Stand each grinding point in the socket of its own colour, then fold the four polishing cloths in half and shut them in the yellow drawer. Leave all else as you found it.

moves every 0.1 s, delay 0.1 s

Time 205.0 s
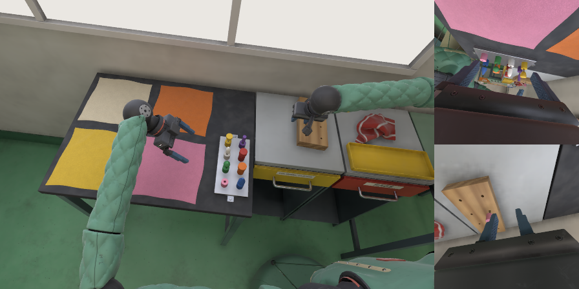C558 R601685396504594534401499513038e726638385 L492687361570570490514500599110e447671242

R546506511e531511486
R533514508e522512491
R519521504
R509526502
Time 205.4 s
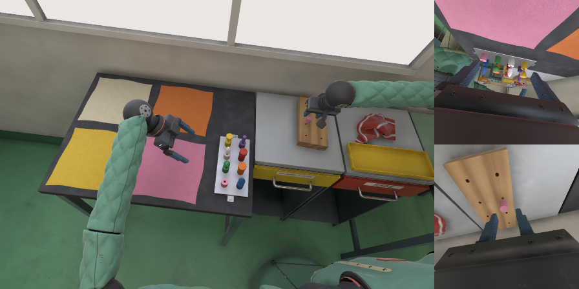C558 R614691404504594534401499513038e738643383 L492687361570570490514500599110e447671242

R503525500
R501520499
R501513498
R501506499
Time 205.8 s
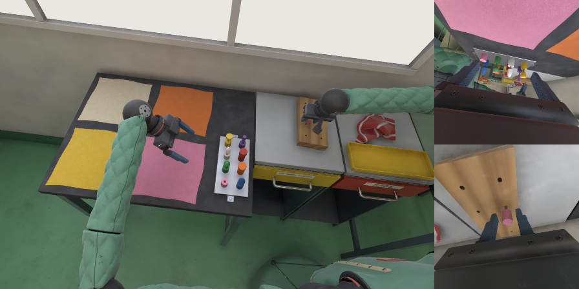C558 R615700404504594534401499513038e739648384 L492687361570570490514500599110e447671242

hold
hold
hold
R500498499500500500495
hold
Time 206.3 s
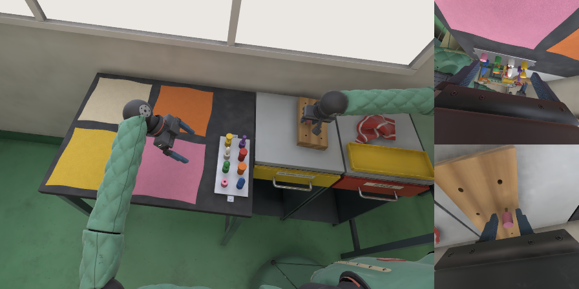C558 R614701405504594534401499513038e739648384 L492687361570570490514500599110e447671242

R500499499
R500499499500501500495
hold
R501498499500500500495
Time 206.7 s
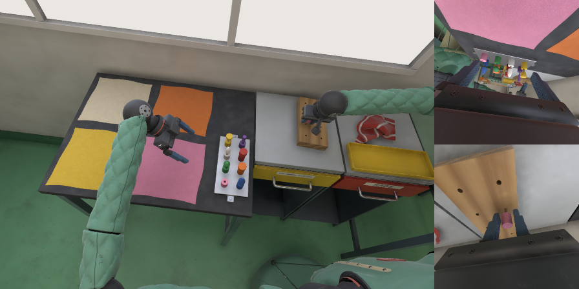C558 R614701404505594534401500514028e738648384 L492687361570570490514500599110e447671242

hold
R501498499500500500495
hold
R501499499500500500495
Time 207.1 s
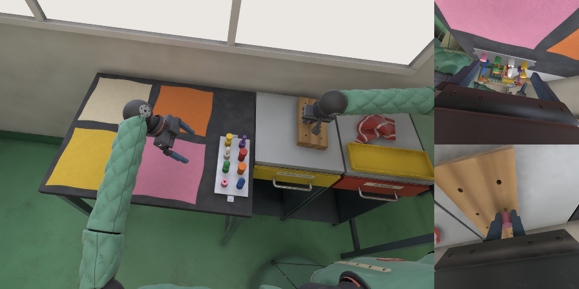C558 R614701404505594534401500514019e738648384 L492687361570570490514500599110e447671242

R501499499
R501498499501500500495
R501494499
R501488499
R501479499
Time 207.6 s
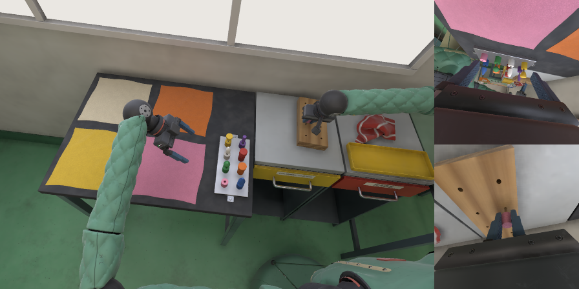C558 R614700405505594535401500514019e738648384 L492687361570570490514500599110e447671242

R499473498
R490471494
R478473490
R466483486e469487514
